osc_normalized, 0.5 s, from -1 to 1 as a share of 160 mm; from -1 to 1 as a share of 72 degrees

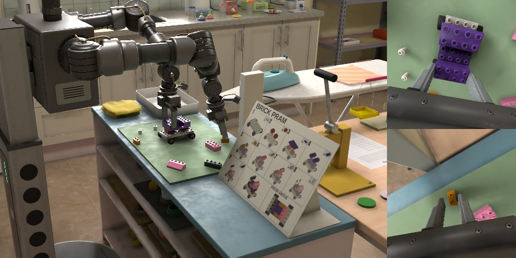R 639 -176 48, 24 -9 -97, -33 -94 0, 27. L 462 -45 87, 0 0 -100, 2 -100 0, 62. Base. Camera -427 -1751 842, 47 80 -38, 86 -51 0

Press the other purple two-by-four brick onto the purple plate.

[-0.006, -0.003, -0.071, 0.000, 0.000, 0.000, 0.51, -0.002, -0.001, 0.061, 0.000, 0.000, 0.000, 0.08, 0.000, 0.000, 0.000]
